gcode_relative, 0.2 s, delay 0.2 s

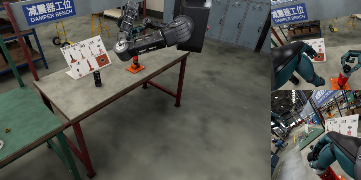R 500 -224 1139, -28 87 -41, 94 33 5, 24, tips 16 22 124, 24 62 125, 7 62 125, -11 43 56. L 499 -63 1277, -3 -40 -92, -100 10 -2, 76, tips 15 -1 124, 24 -92 125, 7 -93 125, -10 -40 66. Base. Camera -116 1250 1748, 31 -74 -60, -93 -37 -3

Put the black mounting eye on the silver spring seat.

T1 G91 G1 X-1.3 Y-1.3 Z-0.2 A0.0 B0.1 C-6.1 S9.8
T2 G91 G1 X0.0 Y0.0 Z0.0 A0.0 B0.0 C0.0 S76.2
